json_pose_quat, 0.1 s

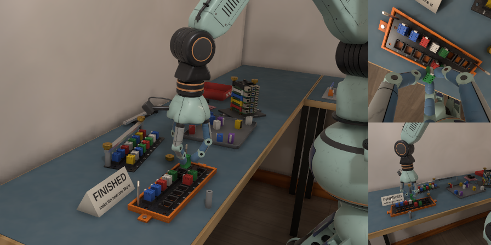R 301 374 95, 1 0 -100, 0 -100 0, 17, tips 0 -16 146, 15 8 146, -14 8 146. Base. Camera -42 1105 465, 41 -85 -34, -89 -45 5
{"arm": {"position": [0.301, 0.374, 0.095], "rotation": [0.002, 1.000, -0.002, 0.003], "gripper": 0.017, "thumb": [0.000, -0.016, 0.146], "index": [0.015, 0.008, 0.146], "middle": [-0.014, 0.008, 0.146]}, "base": [0.000, 0.000, 0.000]}

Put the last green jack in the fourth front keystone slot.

{"arm": {"position": [0.302, 0.382, 0.062], "rotation": [-0.002, 1.000, 0.005, 0.000], "gripper": 0.002, "thumb": [0.000, -0.010, 0.143], "index": [0.006, 0.003, 0.142], "middle": [-0.006, 0.003, 0.142]}}
